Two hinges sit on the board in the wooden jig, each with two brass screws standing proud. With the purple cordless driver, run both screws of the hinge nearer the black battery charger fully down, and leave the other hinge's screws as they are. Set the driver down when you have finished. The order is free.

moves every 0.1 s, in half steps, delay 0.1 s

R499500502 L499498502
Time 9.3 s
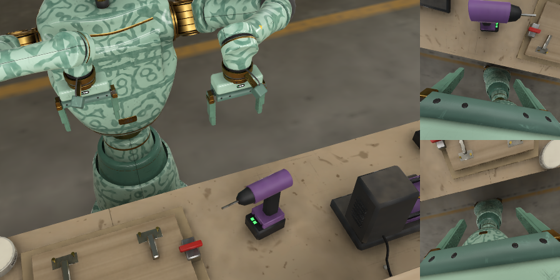C547 R422708460500600501406501467110e352666455 L510706463500600499406499467110e539670527

R492496499500496500500 L501500498501496503500
R478490496500488500500 L502500494502492507497
R464484493500480500500 L502502490502486511500
R454480491500474500500 L501502485501480515500
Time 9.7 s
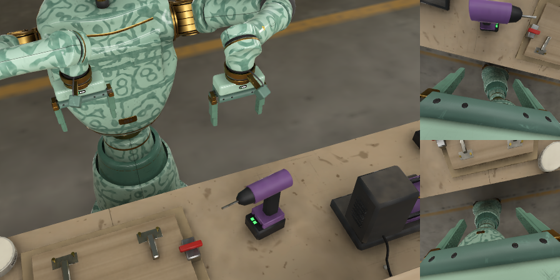C547 R418707459501600501409501459110e347666456 L511706461495600500408495461107e539670527

R448478489499472502500 L503502482502476518500
R447478487499470502500 L505502481503472520500
R457480490499474502500 L505502481503472520500
R468486494499482502500e474478524 L506504483504476518500
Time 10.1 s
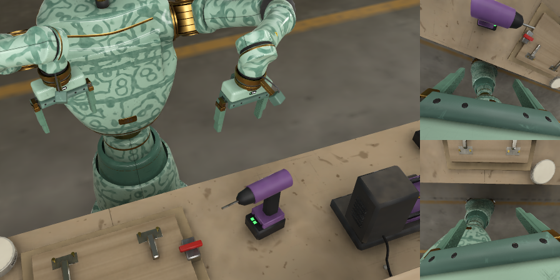C547 R409703457500600500418501443110e340664459 L511707458482598500417485446107e539672526

R474490495500488500500e473434556 L506502485504480518497e500518494
R482492496e478432558 L506502483504478518500e505534487
R492492499e491466531 L507502481503474520496e507550481
Re499492508 L508504479505472521500e505556481
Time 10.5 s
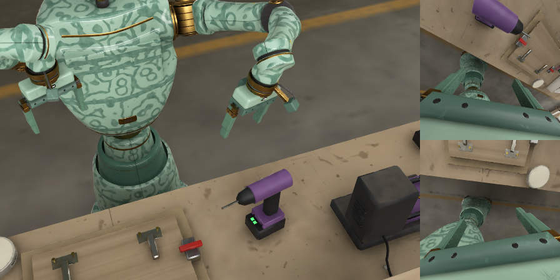C547 R404701456501600500422501437110e334655468 L513707454468595499430476433102e539676524

L510506478507470522500e503550482
L510506480506472524500e501540485
L511504483506472524500e501534492
L511504481506472524500e500526494
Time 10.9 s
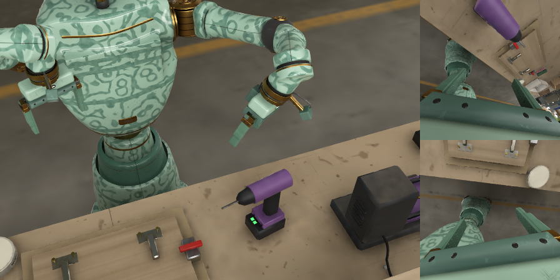C547 R404701455500600500422500437110e334654469 L515708449453588495451469419102e540686520

L512506479507472522496e500524496
L514506480509472522500e499522497
L513506481509472522500e500522496
L515506482509472522500
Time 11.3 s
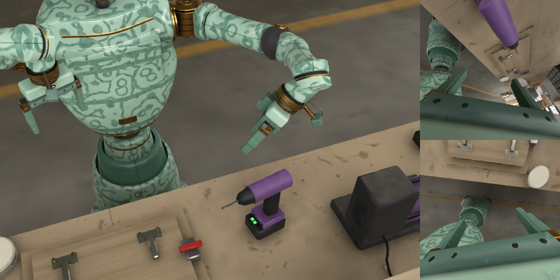C547 R404701455500600500422500437110e334653469 L518710445440579488475468409098e540692519

L515508482509474522500
L515510482508474524500
L517508483508472524496
L520510482509472522500e501526498
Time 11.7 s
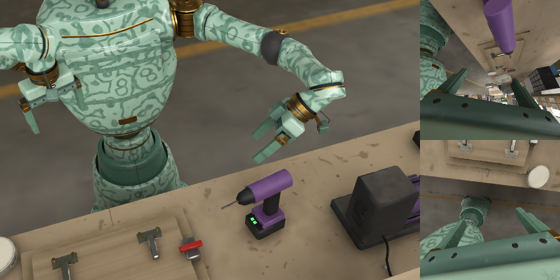C547 R404701455500600500422500437110e334654469 L521712441430569480499471404097e540695518

L519510484509474522500e499532497
L517512483511474523500e497532497
L519512484511472523500e502528501
L519514484511474523500e499528504
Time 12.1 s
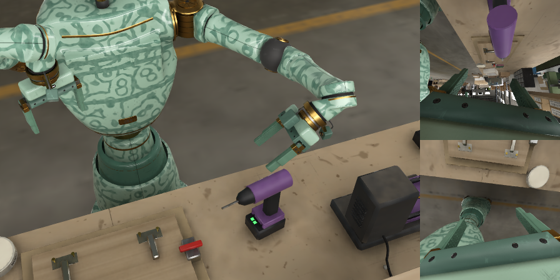C547 R405701455500600500422500437110e334653469 L526715437423556469525482405094e540703518

L521514484511474523496e497530501
L518514485511476523500e497530501
L518514487509478521496e499528504
L514510490507482515500e500522504
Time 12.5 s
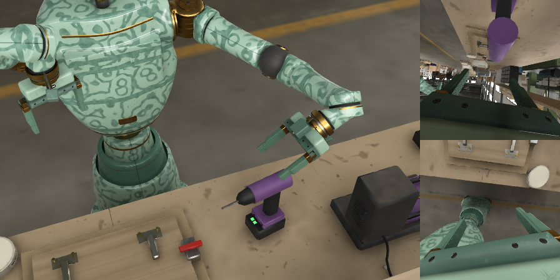C547 R405701455500600500422500437110e334653469 L530718434421547461541493409089e540707518

L511508493506486513500e500518504
L508504496504492508500
hold
hold
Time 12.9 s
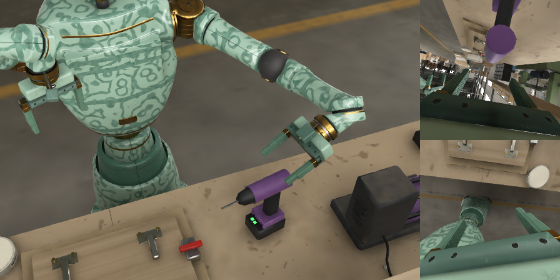C547 R405701455500600500422500437110e334654469 L532719432421542455549500413089e540711518

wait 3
L499498502
L497498503
hold
L499498502
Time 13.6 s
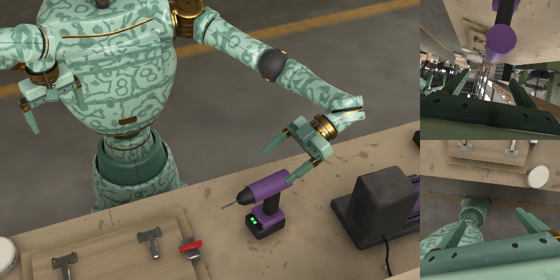C547 R404701455500600500422500437110e334654469 L532719433421542456549500413089e540711519

hold
L500500500
L502512501
L504528501
L504548501500498500500e493532502
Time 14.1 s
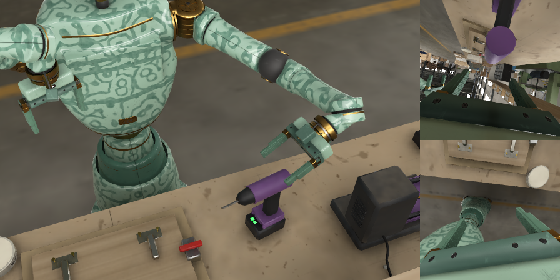C547 R404701455500600500422500437110e334654469 L532721433421542455549500413089e540711518

L504566501
L504578501
L502580501
L498576499
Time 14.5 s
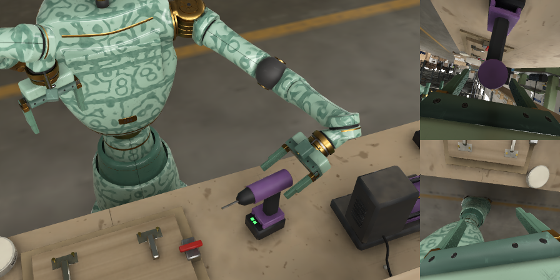C547 R405701455500600500422500437110e334653469 L533735433421542455550500413089e538718519

L496568500498500499492
L494554500
L494542498500500500489
L491534495
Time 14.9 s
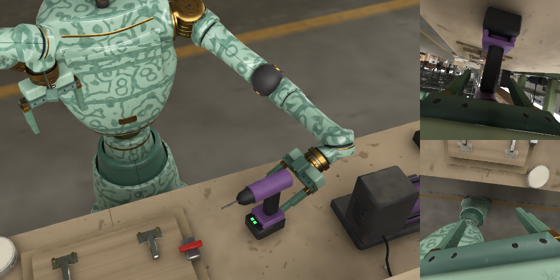C547 R405701455500600500422500437110e334653469 L532749432421542454550500413072e535723518

L489528494
L493518497
hold
hold
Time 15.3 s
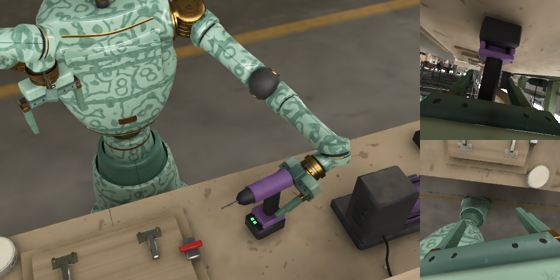C547 R405701455500600500422500437110e334653469 L531754431421542455550500413072e533725516

L500498500500500500460
L500498500500500500460
L497498501500500500460
L499498502500500500461
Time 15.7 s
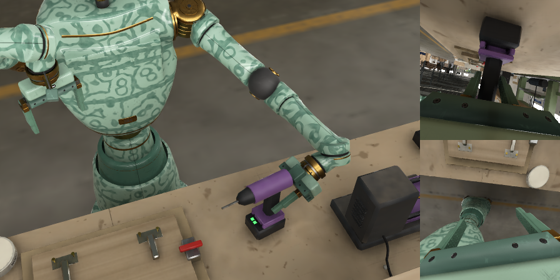C547 R404701455500600500422500437110e334653469 L531754431421542455550500413032e533725515

hold
hold
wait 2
L500484500
L500468500
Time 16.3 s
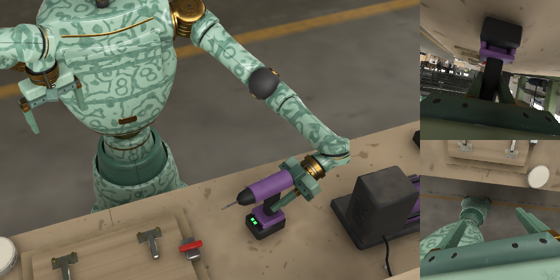C547 R404701455500600500422500437110e334653469 L531754431421542455550500413031e533725516

L496444499499502497500
L489432500498504495500e508490507
L479436499497508486500
L468454494498512478500
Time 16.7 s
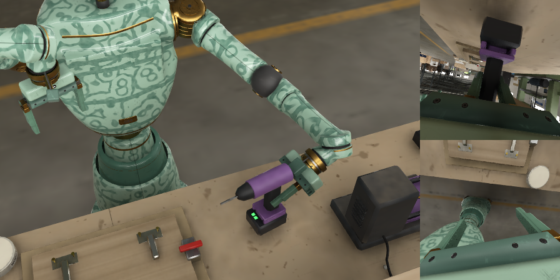C547 R405701455500600500422500437110e334653469 L530746431422545456549499413031e535723517

L460464492497514473500
L460472492498516471500
L460472492498516471500
L460472492498516471500
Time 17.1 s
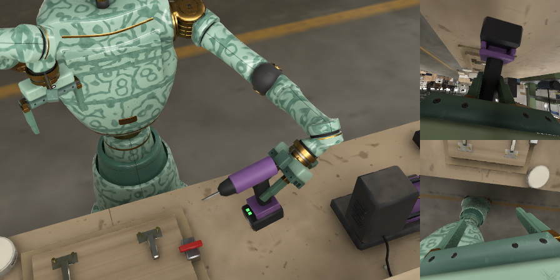C547 R405701455500600500422500437110e334653469 L523739429429560464538490408031e534720515

L460474492498516471500
L462474492498516471500
L462474492498518471500
L462474492497518473500
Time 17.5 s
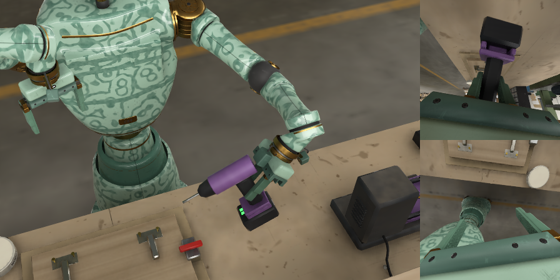C547 R405701455500600500422500437110e334653469 L515735426441576471524483404031e532715510

L463476490497516473500
L463476490498514471500
L463476490499516470500
L463476490499516470500
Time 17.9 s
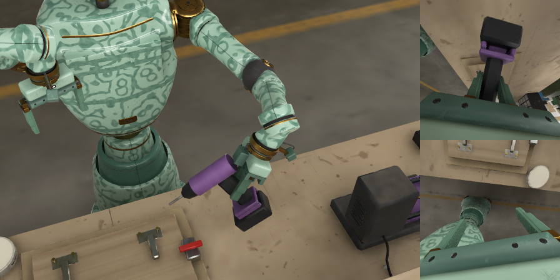C547 R405701455500600500422500437110e334653469 L506731423459589478506478403031e525707503

L463476490498516471500
L463476490498516471500
L465478491499516470500
L463478490499516470500
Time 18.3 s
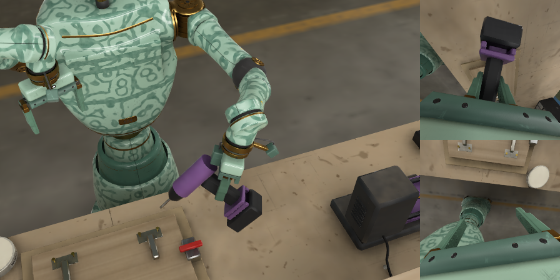C547 R405701455500600500422500437110e334653469 L499729421476595481491478403031e519703499

L463478490499516470500
L464480489499516470500
L464480489499516470500
L463478490500516470500
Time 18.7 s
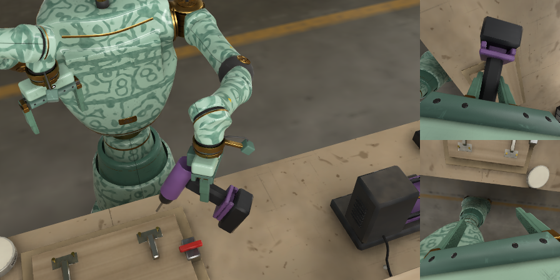C547 R405701455500600500422500437110e334653469 L491726418497598482475482405031e510698494

L463478490499516470500
L464478489499516470500
L462480488499516470500
L464482489498516471500
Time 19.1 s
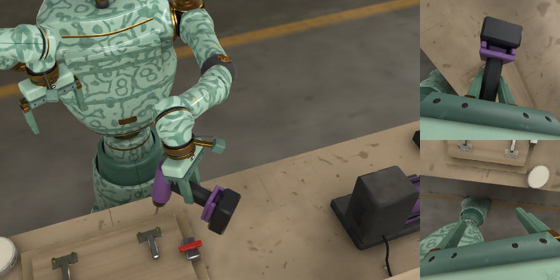C547 R405701455500600500422500437110e334653469 L484723415518597482460490409031e498693490

L469492491499514474500
L475504493499510478500
L484516498
L493522502500502496500
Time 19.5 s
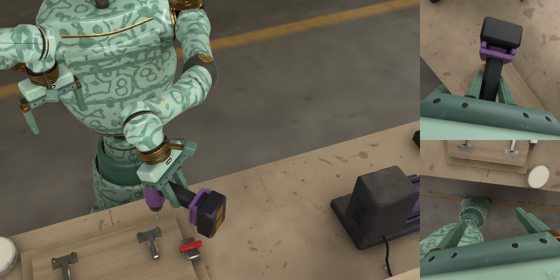C547 R404701455500600500422500437110e334653469 L477723412534592479450499413031e488692488

L500512504
hold
hold
L497492503
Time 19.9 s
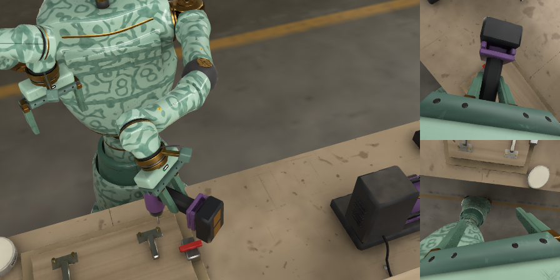C547 R405701455500600500422500437110e334653469 L477727412536591479449500414031e488695488

L497494503
L500506504
L502516507
L504524508501500498500
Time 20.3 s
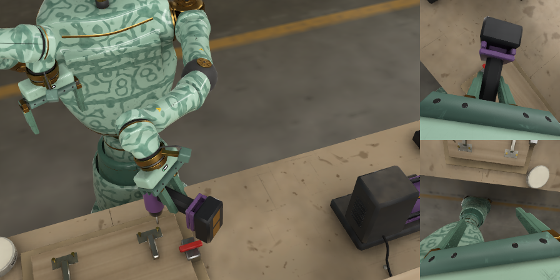C547 R404701455500600500422500437110e334653469 L477728412536591478449500414031e488695488

L502520507
L498510506
hold
L499492504
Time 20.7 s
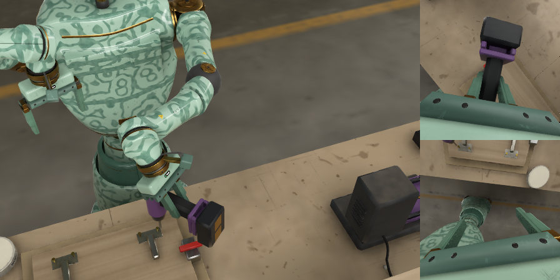C547 R405701455500600500422501437110e334653469 L478734413536591479449500414031e490699488

hold
L499492502
L498496499
L497500497
L498504499
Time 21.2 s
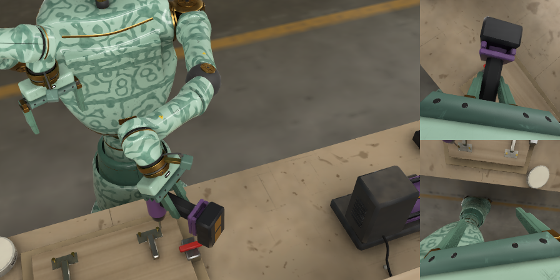C547 R405701455500600500422500437110e334653469 L478734413536591479449500414031e490699488

L499504502
L499504504
L499504504
L499504502
